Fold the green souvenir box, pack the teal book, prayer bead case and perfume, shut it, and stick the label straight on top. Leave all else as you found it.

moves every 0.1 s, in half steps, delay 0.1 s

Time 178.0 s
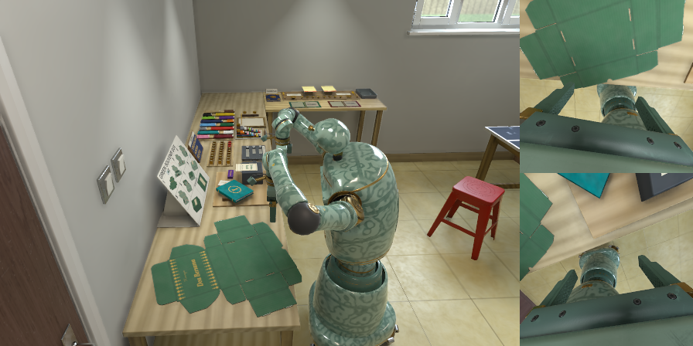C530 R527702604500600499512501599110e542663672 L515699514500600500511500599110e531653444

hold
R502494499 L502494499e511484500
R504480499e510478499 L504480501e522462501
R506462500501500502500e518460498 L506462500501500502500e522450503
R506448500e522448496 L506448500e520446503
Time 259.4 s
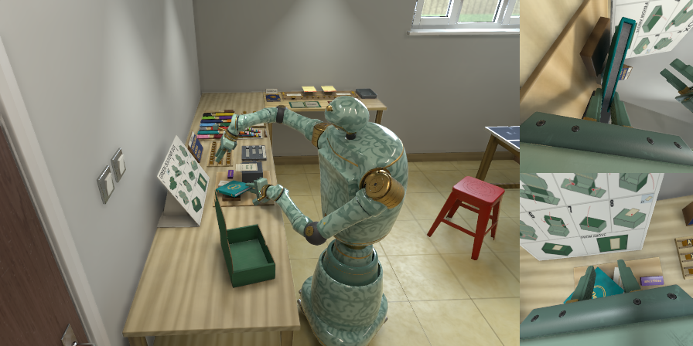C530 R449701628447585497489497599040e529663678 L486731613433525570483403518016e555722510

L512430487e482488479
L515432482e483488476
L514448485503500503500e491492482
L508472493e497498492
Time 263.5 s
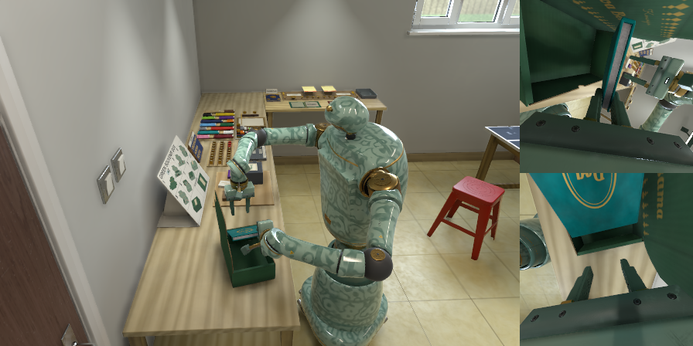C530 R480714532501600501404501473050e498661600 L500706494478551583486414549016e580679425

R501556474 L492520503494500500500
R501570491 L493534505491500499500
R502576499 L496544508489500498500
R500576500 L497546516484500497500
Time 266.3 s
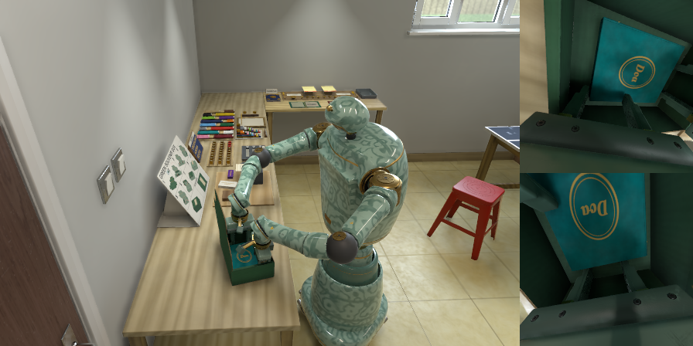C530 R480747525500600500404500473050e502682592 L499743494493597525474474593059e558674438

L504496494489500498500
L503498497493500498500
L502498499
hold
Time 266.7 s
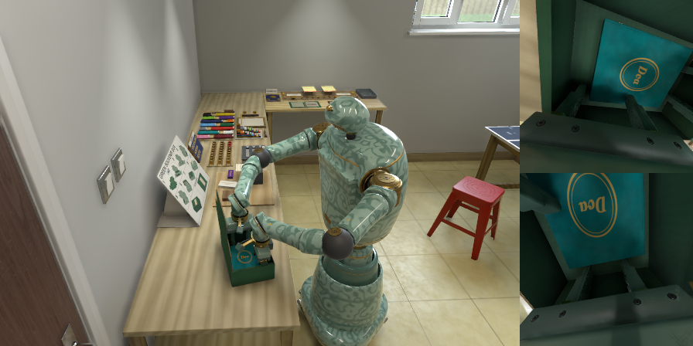C530 R480747525500600500404500474050e502682592 L499743493495598517474483595072e556672439

hold
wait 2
R501474502 L502474499
R501446502 L501444497
R501416502 L501412496
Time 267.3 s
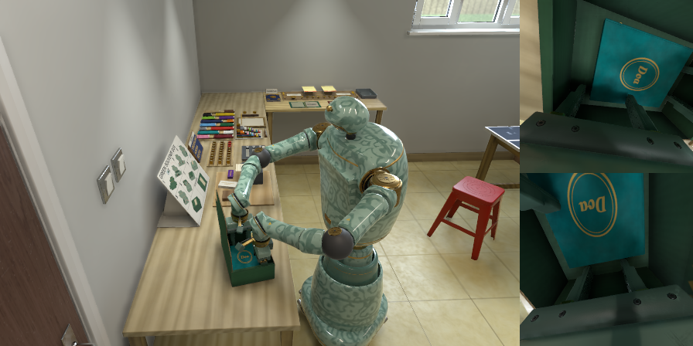C530 R480745525500600500404500474050e501681592 L499741493495598517474483595072e556671439

R502400506500498500500 L503396490
R504398522500488500500 L511396471
R505408545499476498500 L520408448
R505436575501472497500 L530430423
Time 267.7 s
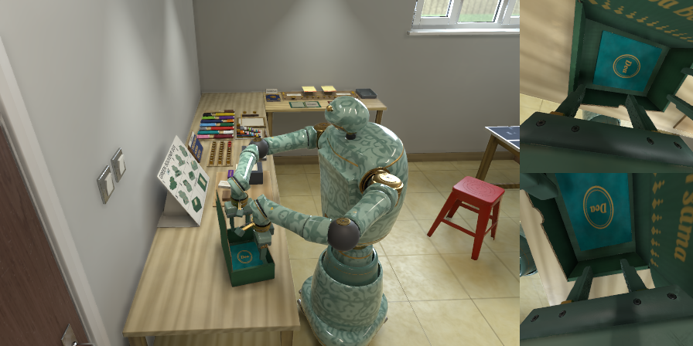C530 R480726527499600500405499470050e499670596 L500721490495598517474483595072e559660436

R507462597502470499515 L536450406
R505482609502470499500 L540462399499500498500
R504490611501470497500 L541466400
R497496611501470497500 L534472418
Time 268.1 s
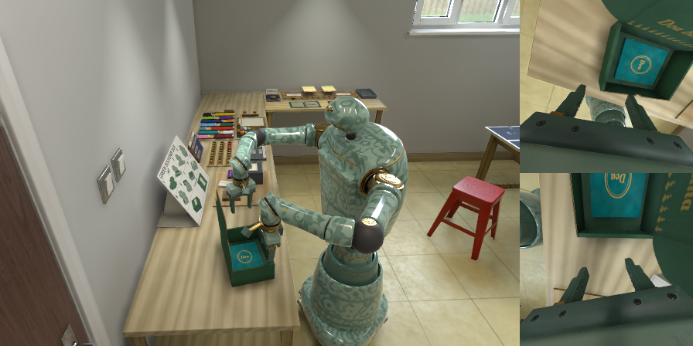C530 R481716545499600499413499451065e497665615 L507709472495598517474482595072e573656428

R489498612501470497500 L524480443
R480500611501470497500 L511490471
R476502611501470497500 L503498490
R473502609501470497500
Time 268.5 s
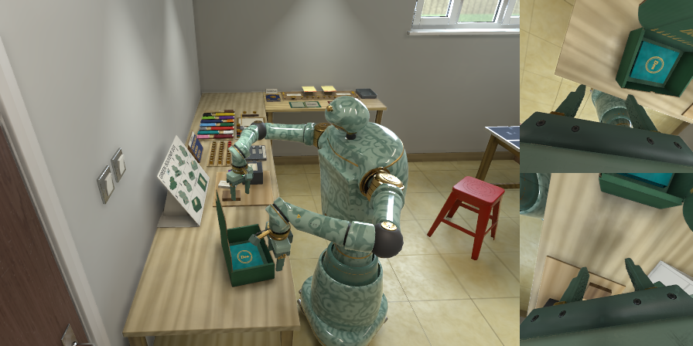C530 R479715568499600499426499433065e500667636 L512705459495598517474482595072e582656424

R473500608501472497500
R473500608502472499500
R472502606500470500500
R470500606500470500500
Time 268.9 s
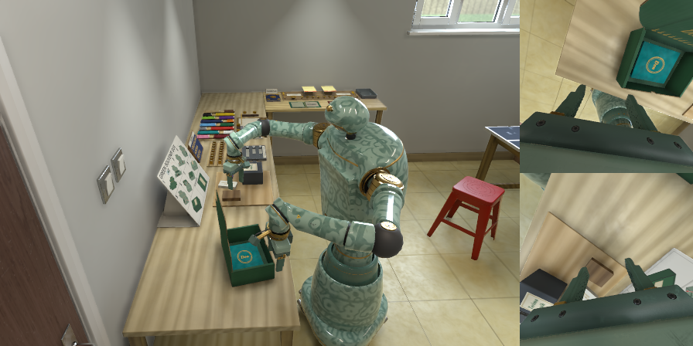C530 R473715591500600500442500419065e507670653 L512705459495598517474482595072e582656424

R471500608500470500500
R472500606500472500500
R472502606500472500500
R472506606502470499500
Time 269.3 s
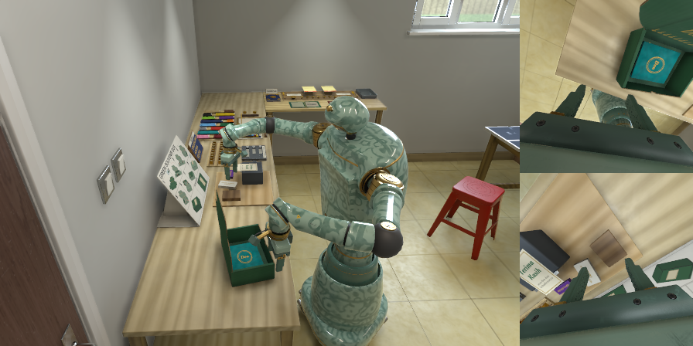C530 R466715614500600499461499408065e516671665 L512705459495598517474482595072e582656424

R474516599502472499500
R481550573500480500500
R490580542
R496578518
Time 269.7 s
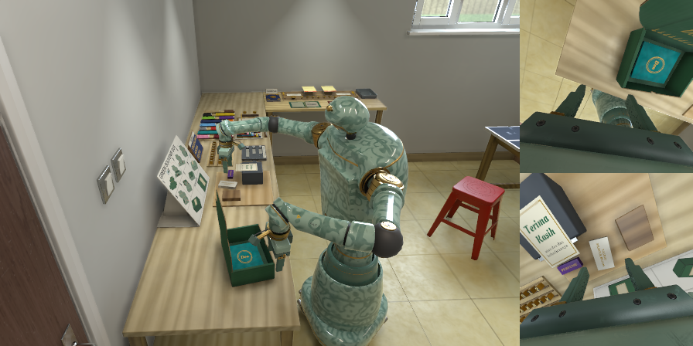C530 R461720634500600500479500402065e521674670 L512705459495598517474482595072e582655424

R501556502
R501530497
R502510499500498500500
hold
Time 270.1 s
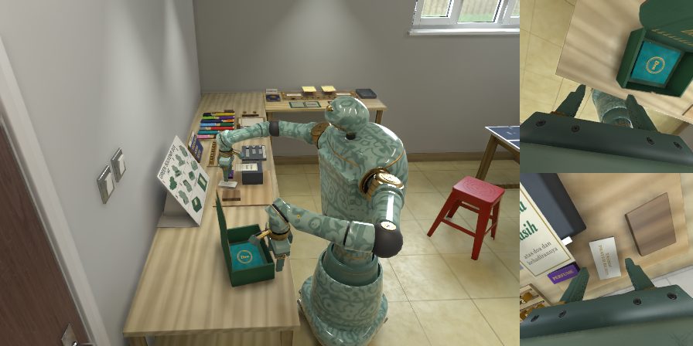C530 R460732636500600500480500402065e522679670 L512705459495598517474483595072e582656424

hold
R495506504500502500505
R489514506500504500500
R493524505
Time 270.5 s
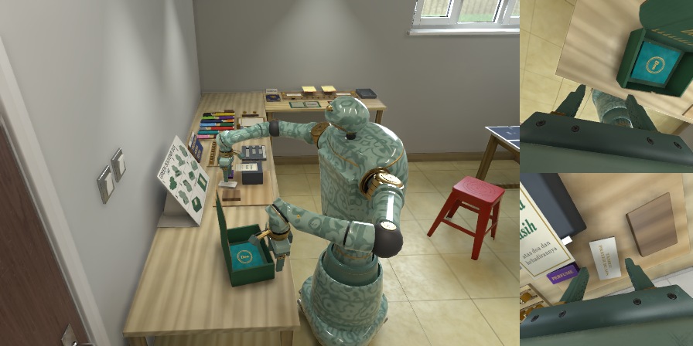C530 R460733637500600500480500402068e522679670 L512705459495598517474483595072e582655424

R499530503
R502538499
R502542499
R502536499
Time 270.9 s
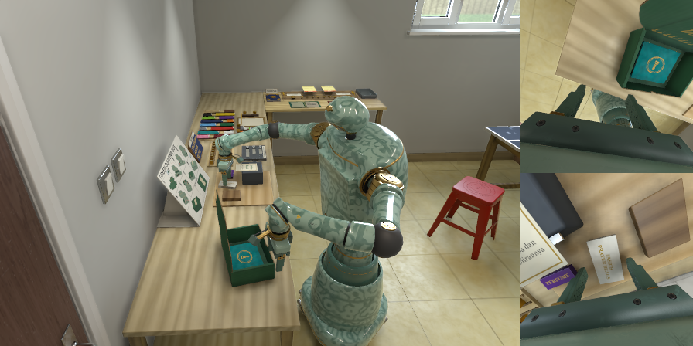C530 R459740637500600500479500402070e522682669 L512705459495598517474483595072e582655424

R501520502
R501508502
hold
hold
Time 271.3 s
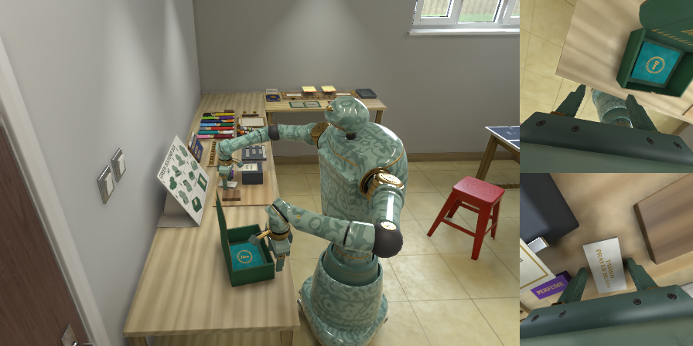C530 R459745637500600500479500402070e522684669 L512705459495598517474483595072e582656424

R502498499500500500493
hold
R500498500500500500493
hold
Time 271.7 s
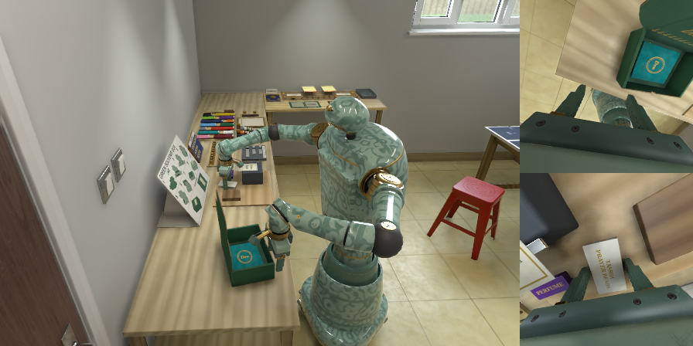C530 R459745637500600500479500402063e522684669 L512705459495598517474483595072e582656424

R500500500500500500493
hold
R502500499501500502493
hold
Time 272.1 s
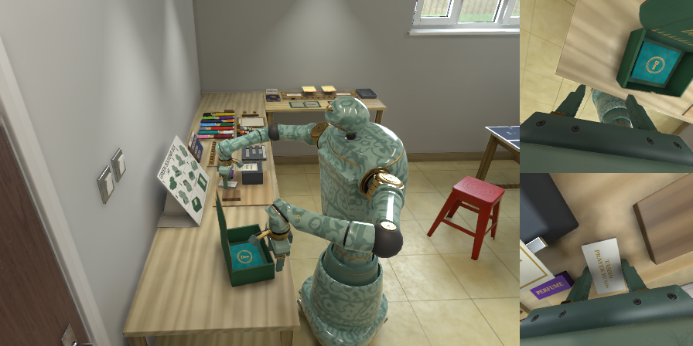C530 R458745637500600500479500402051e522684668 L512705459495598517474483595072e582656424

R502500499500500500500
hold
hold
R501484502
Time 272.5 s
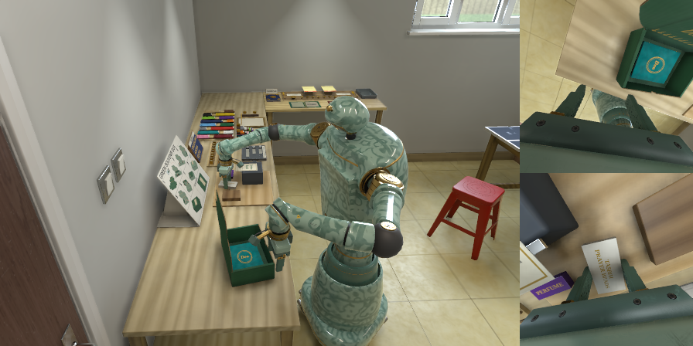C530 R459745637500600500479500402050e522684669 L512705459495598517474483595072e582656424

R501468502
R500450500
R500440500
R500434500
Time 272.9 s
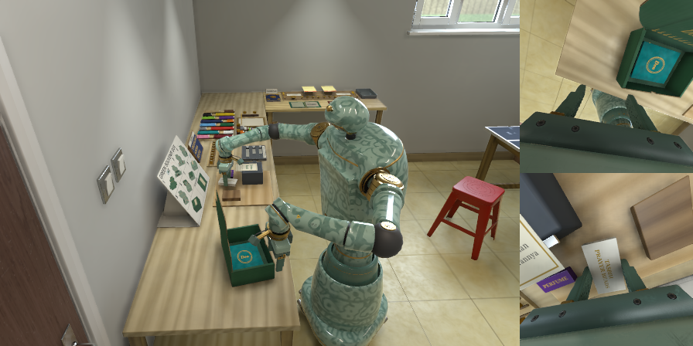C530 R459739637500600500479500402050e522682669 L512705459495598517474483595072e582656424

R499434498
R502436493
R503440486
R510448473
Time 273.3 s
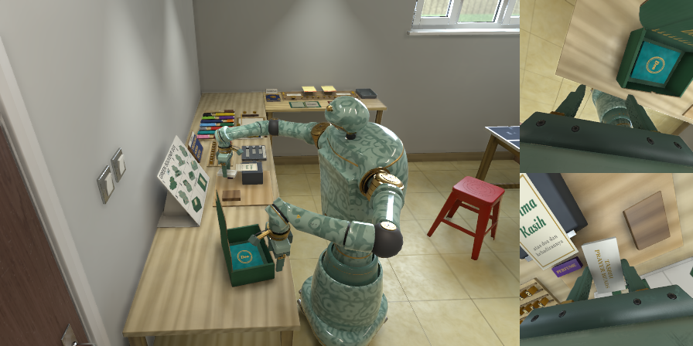C530 R459726636500600500479500402050e521677670 L512705459495598517474483595072e582655424

R513458459
R515472448
R517484441
R519492440500504500500
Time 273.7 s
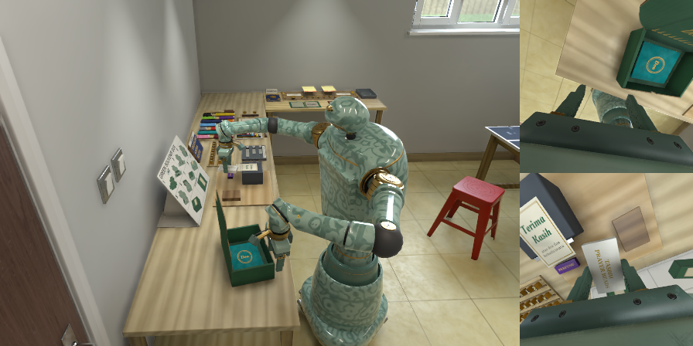C530 R461717628500600500479500402050e519674668 L512705459495598517474483595072e582655424

R519496440500512500500
R520498438500522500500
R520498438500532500500
R519496440500538500500
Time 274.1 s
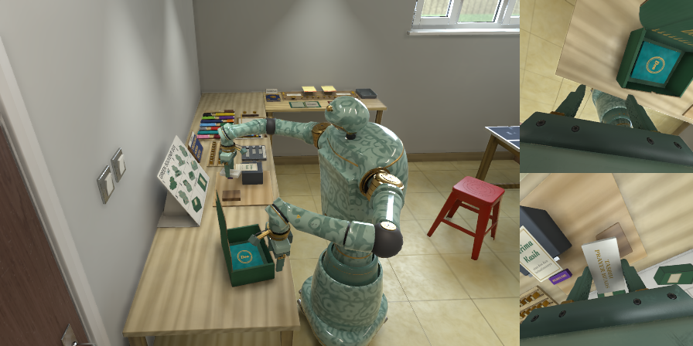C530 R465716615500600500471500404050e515673664 L512705459495598517474483595072e582655424

R519496440501538502500
R519498440501538502500
R518498438500538500500
R518496438500540500500
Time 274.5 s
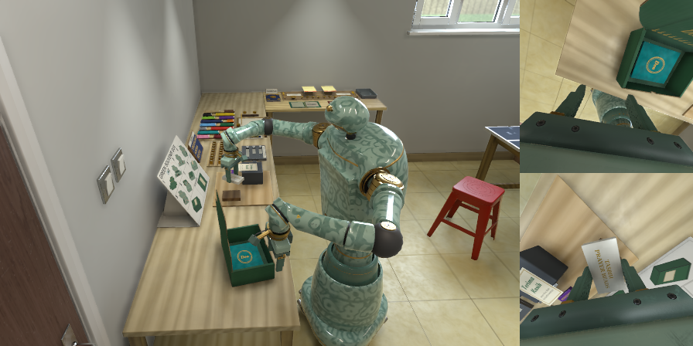C530 R469716602500600501446500416050e511671659 L512705459495598517474483595072e582655424

R519496440500540500500
R519496440498538501500
R519498440499538503500
R519498440501538502500
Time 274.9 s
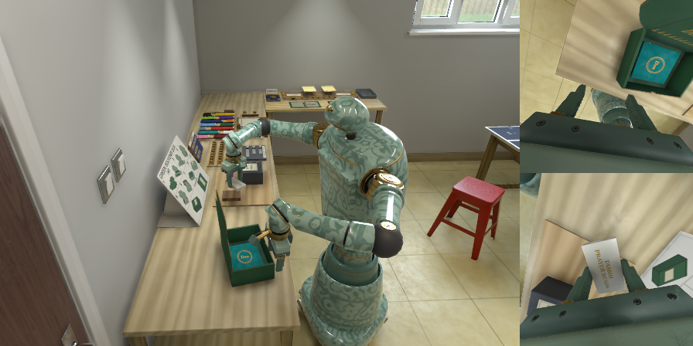C530 R473715589500600500424500435050e506669651 L512705459495598517474483595072e582655424

R518498438500538500500
R518498438500538500500
R519496440500538500500
R519496440499540503500
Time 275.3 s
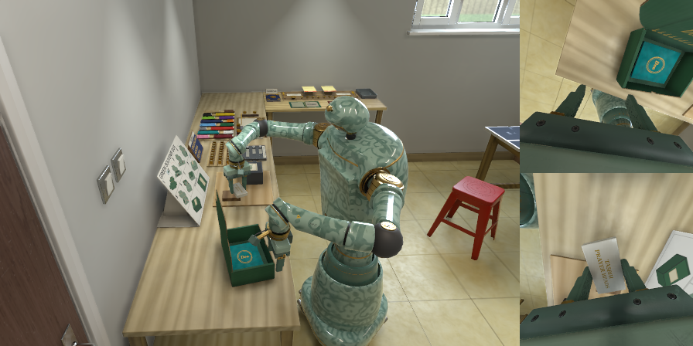C530 R477715576500600501409500459050e502666642 L512705459495598517474483595072e582655424

R519498440499540503500
R516498439500538500500
R514496438500538500500
R512498438499538503500
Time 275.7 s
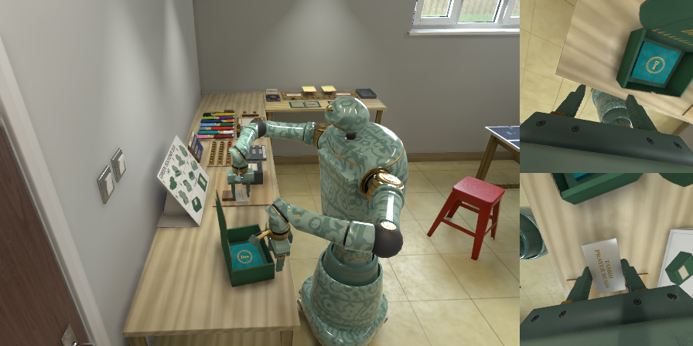C530 R480715563500600500401500487050e499662631 L512705459495598517474483595072e582655424

R509498437499538503500
R507498438498538501500
R505498437498538501500
R505498437499538503500
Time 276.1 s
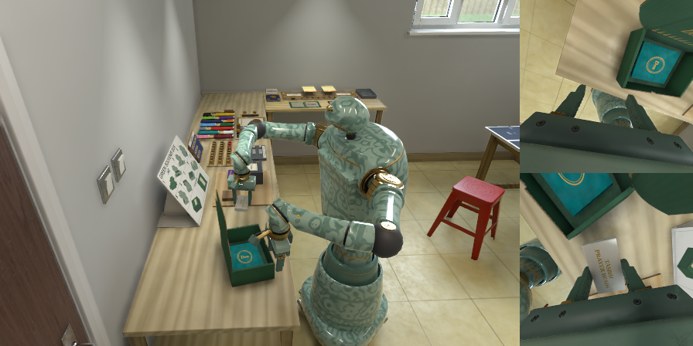C530 R482715549500600500401500515050e497659619 L512705459495598517474483595072e582655424

R505498437501538502500
R503498437499538503500
R503498437498538501500
R503498437498538501500
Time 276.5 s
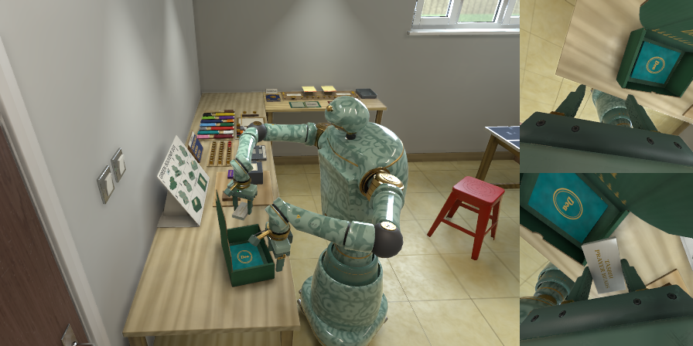C530 R483715536500600501410500543050e498656605 L512705459495598517474483595072e582655424

R503500437499538503500
R503504437499538503500
R504512441499538503500
R503528450499538503500
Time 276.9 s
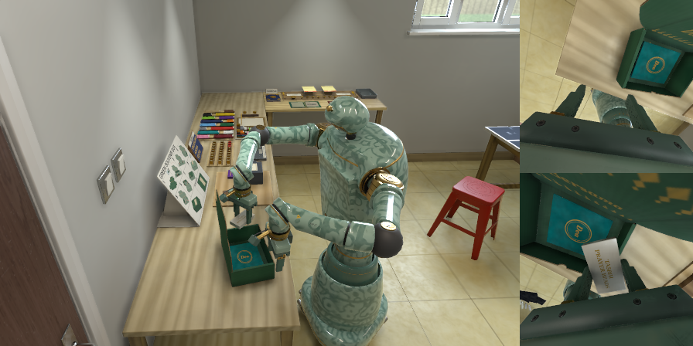C530 R483716522501600500425500566050e501655591 L512705459495598517474483595072e582655424

R501542461499538503500
R500552477498538501500
R500560489498538501500
R501562497498538501500
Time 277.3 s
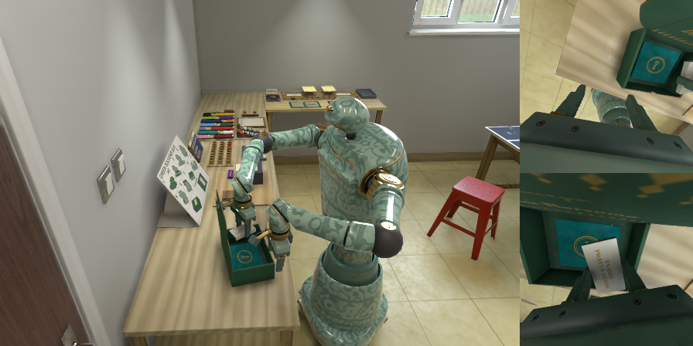C530 R484724513500600501447500585050e504659581 L512705459495598517474483595072e582655424

R500560500499536503500
R501548502499528503500
R503534501498520501500
R503526501
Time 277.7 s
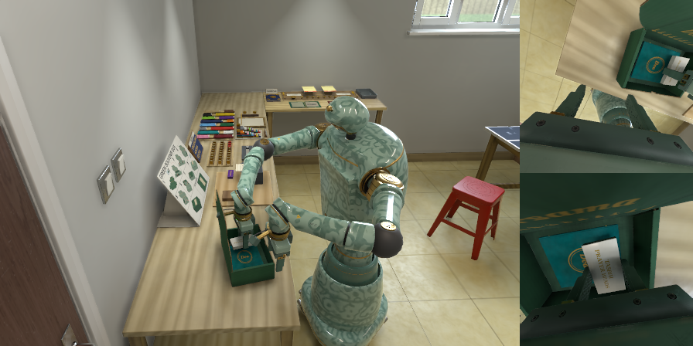C530 R484737513500600500470500596050e505666579 L512705459495598517474483595072e582656424

R500524500
R500518500500500500500
R500510500500500500515
hold
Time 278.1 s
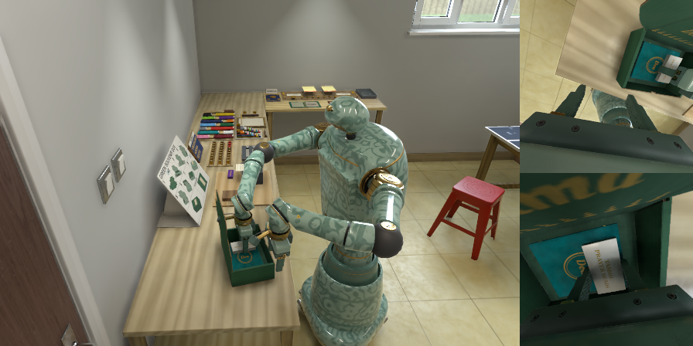C530 R484742513500600500475500597050e505669579 L512705459495598517474483595072e582656424

hold
hold
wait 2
R501474502
R501446502
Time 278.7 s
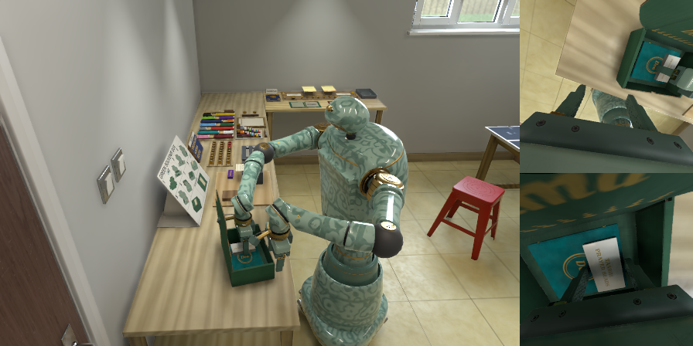C530 R484742513500600500475500597065e505669579 L512705459495598517474483595072e582656424

R501418504
R501404510
R495408538500502500500
R490428567502504499500e482442568
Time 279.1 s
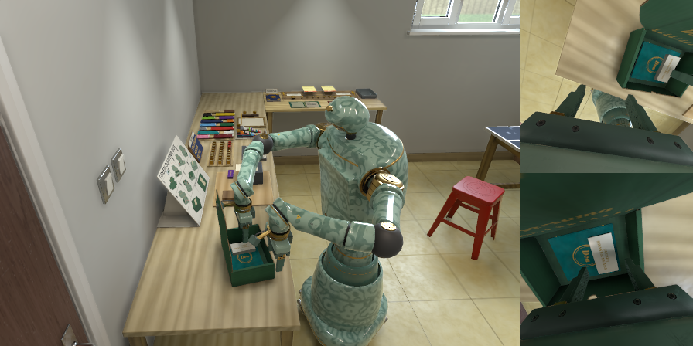C530 R484724514500600499475501597065e504660582 L512705459495598517474482595072e582656424

R486458592502506499500e479458588 L501498502
R487484605502506499500e481474600 Le500494500
R485498612501506497500
R485500612501506497500
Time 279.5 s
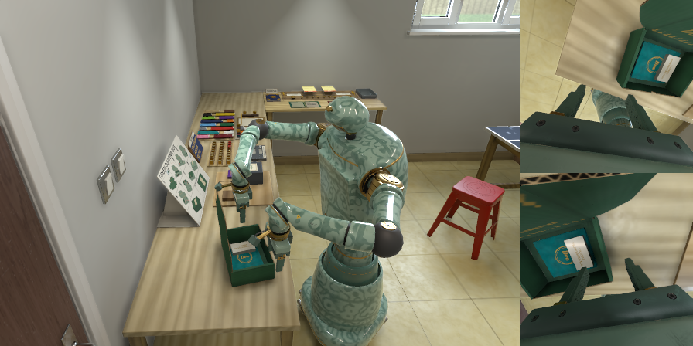C530 R481717534499600500478500598065e499651599 L512705459495598517474482595072e582655424

R485500612501506497500
R485500612502506499526
R485500614502506499500
R485500614501506497500
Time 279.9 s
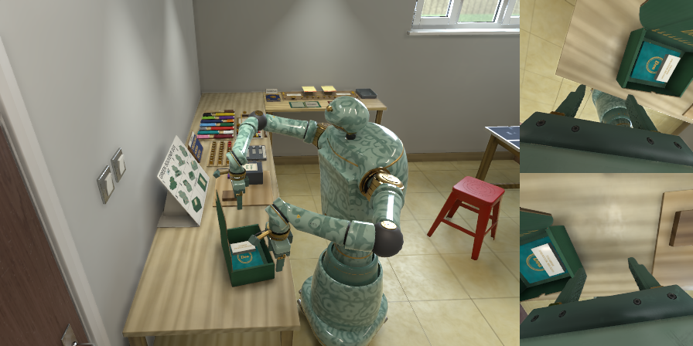C530 R477716557499600500482500598090e499649621 L512705459495598517474482595072e582655424

R485500612499506498500
R485500612500506500500
R487498611502506499500
R487498611502506499500
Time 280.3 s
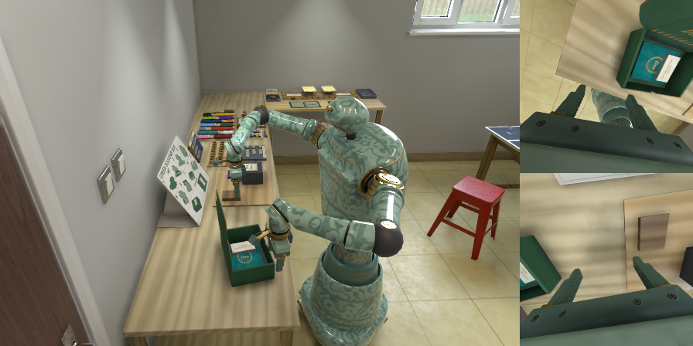C530 R474716580500600499487501599091e503651642 L512705459495598517474482595072e582655424

R486498609502506499500
R486498609502506499500
R486498609501506497500
R486498609500506500500
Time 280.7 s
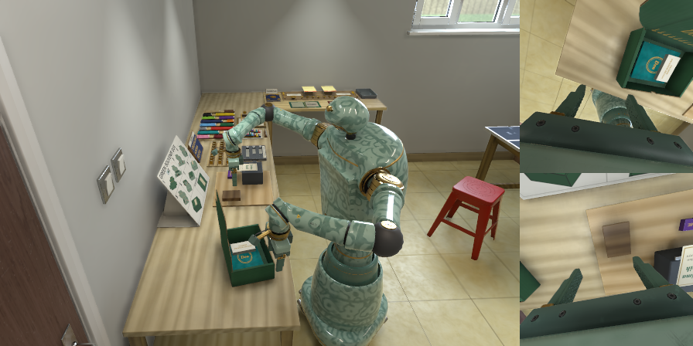C530 R471716604500600500491500600091e512653659 L512705459495598517474482595072e582655424

R486498609500506500500
R486498609502506499500
R485498607502506499500
R485498607500506500500
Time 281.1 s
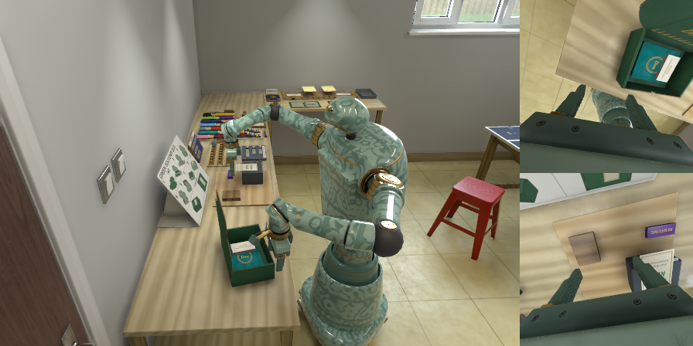C530 R467716627500600500495500600091e522656671 L512705459495598517474482595072e582655424

R486498609500506500500
R486498609502506499500
R485502607502506499500
R485514599
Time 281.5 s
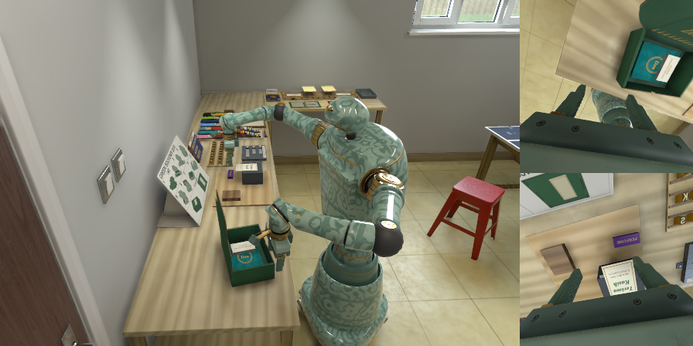C530 R464715650501600500500500600091e529659677 L512705459495598517474482595072e582655424

R490548574501502502500
R494578543e501514502
R498578518
R499556504
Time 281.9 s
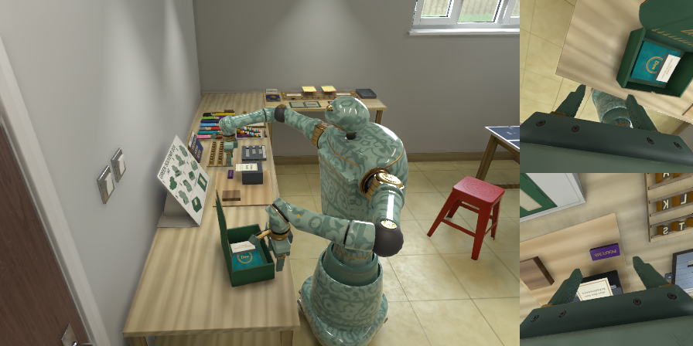C530 R462727664500600499501501600091e531662679 L512705459495598517474483595072e582655424

R502530499
hold
hold
hold
hold
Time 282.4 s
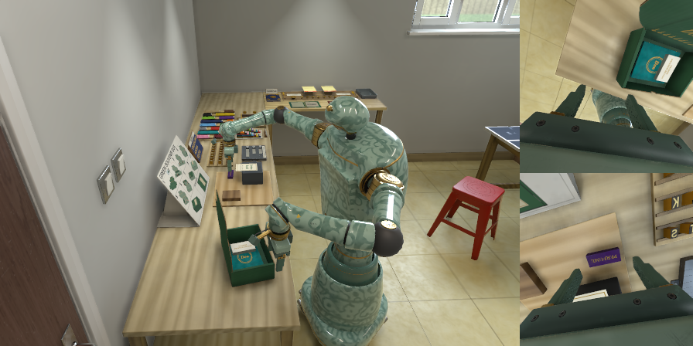C530 R462733664500600500501500600091e530664678 L512705459495598517474483595072e582655424

hold
R499522496
R498542494
R499552496
R500546500
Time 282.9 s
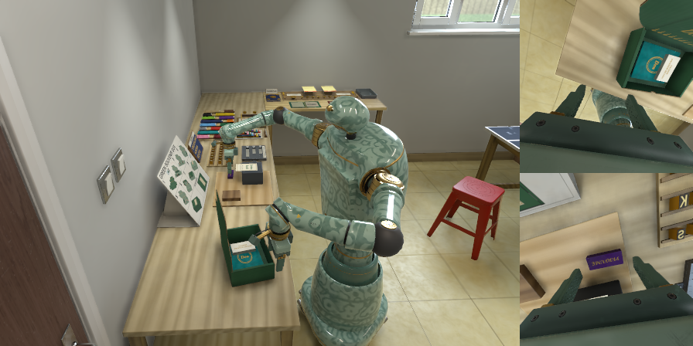C530 R461737663500600500501500600091e529665678 L512705459495598517474483595072e582655424

R503534501
R502520499
R500510500
R500502500
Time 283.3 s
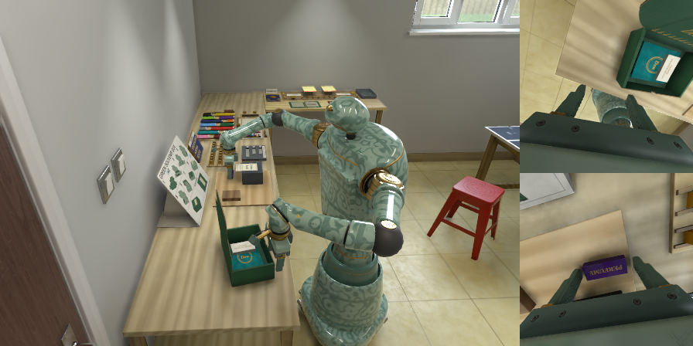C530 R462745663500600500501500600091e528667677 L512705459495598517474483595072e582655424

hold
R502498499500500500493
hold
R500498500500500500493
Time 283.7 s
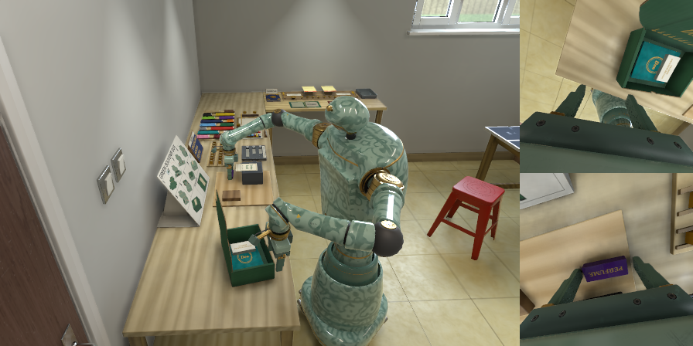C530 R461745663500600500501500600088e528667676 L512705459495598517474483595072e582655424

R500498500500500500493
R500498500500500500493
R502500499500500500493
R502500499500500500493
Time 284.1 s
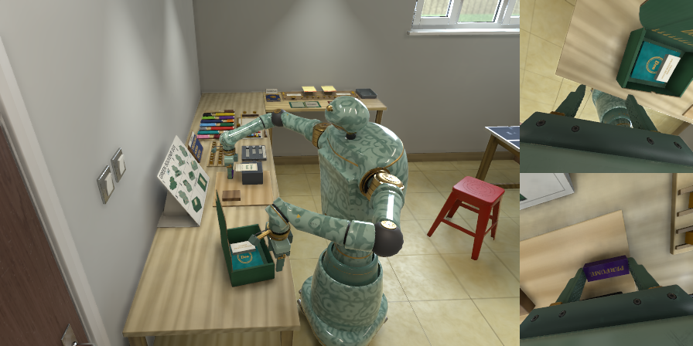C530 R461745663500600500501500600074e528667676 L512705459495598517474483595072e582655424

hold
R501500502500500500493
R501500502500500500504
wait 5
R500474500
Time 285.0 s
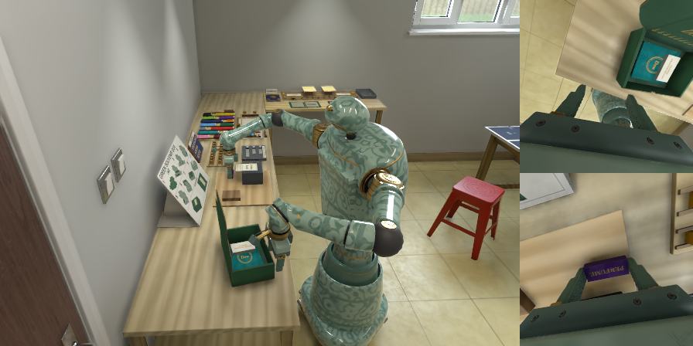C530 R461745663500600500501500600072e528667676 L512705459495598517474483595072e582655424

R500444500
R502412499
R502394495
R505396473
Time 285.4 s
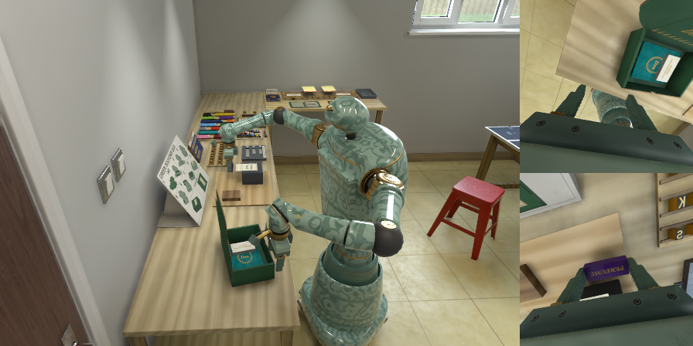C530 R462732663500600500501500600072e530665678 L512705459495598517474483595072e582655424

R509412443e499472498
R515444416e486476490
R518474396e479482484
R519494387500494500500
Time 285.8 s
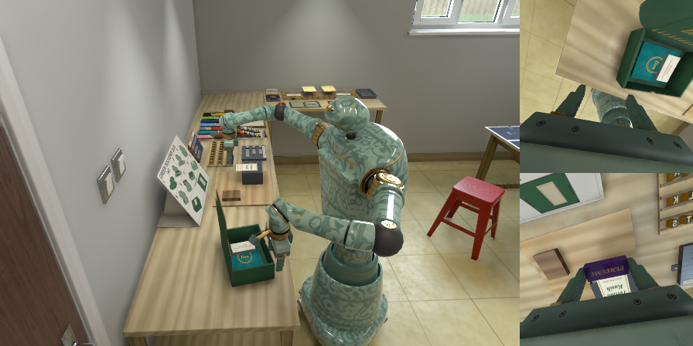C530 R464717650500600500501500600072e530660678 L513705459495598517474483595072e582655424

R518496385500488500500
R520498384499478498500
R520498384497468499500
R521500386498462501500
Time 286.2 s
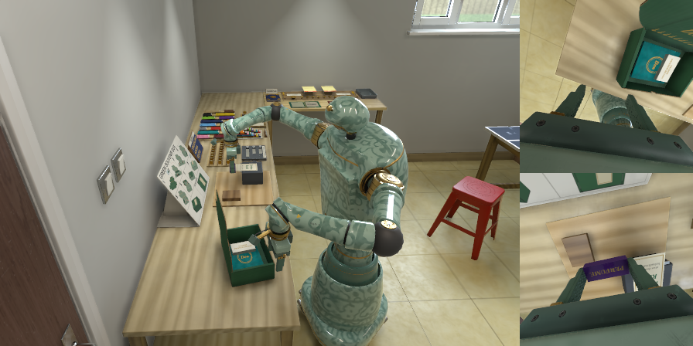C530 R468716625500600501489499599072e523657672 L512705459495598517474483595072e582655424

R519500387500460500500e454484449
R519498387499460498500
R518498385499460498500
R521498386498462501500
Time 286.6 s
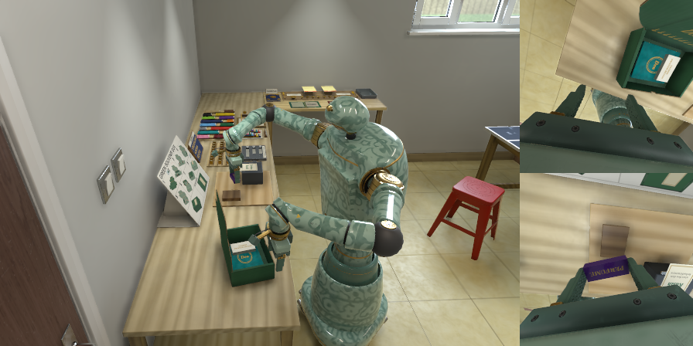C530 R472716601501600501461500592072e513654661 L512705459495598517474483595072e582655424

R519498387498462501500
R519498387498462501500
R519498387500462500500
R519498387500462500500
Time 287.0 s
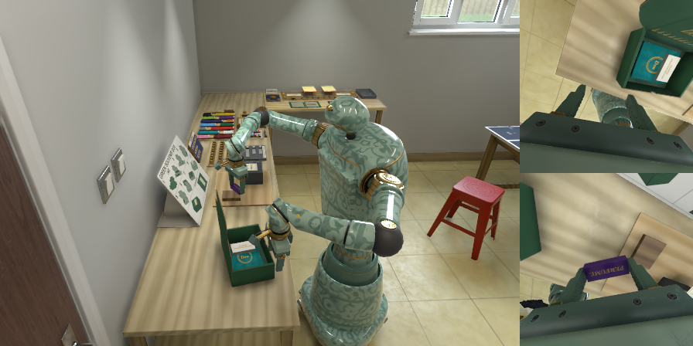C530 R475716580500600500439500579072e504653645 L512705459495598517474483595072e582655424

R521498386498460501500
R522498388498462501500
R520498389498462501500
R519498387500462500500
